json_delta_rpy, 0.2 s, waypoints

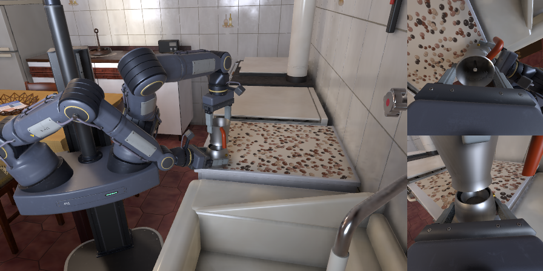R 155 450 28, -20 94 -28, 98 21 0, 89. L 152 459 148, 0 1 -100, 42 -91 -1, 79. Camera 999 117 560, -85 28 -44, 33 94 -3

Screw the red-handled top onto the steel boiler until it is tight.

{"right": {"position": {"x": 0.3, "y": -0.3, "z": -6.6}, "rotation": {"roll": -0.8, "pitch": -0.1, "yaw": 0.0}, "grip": 0.72}, "left": {"position": {"x": 3.4, "y": -9.4, "z": -7.8}, "rotation": {"roll": -0.3, "pitch": 0.0, "yaw": 0.1}, "grip": 0.63}}
